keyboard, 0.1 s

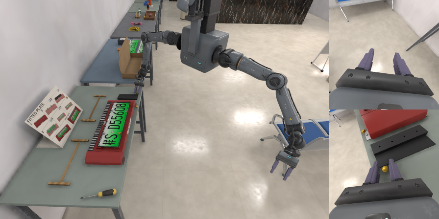R -266 1081 1510, -23 58 -78, -96 0 28, 30. L 625 922 530, -51 61 -60, -76 0 65, 56. Base. Camera 1100, 1 66 76, 100 -1 0

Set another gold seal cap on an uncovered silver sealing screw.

R> f1 s1
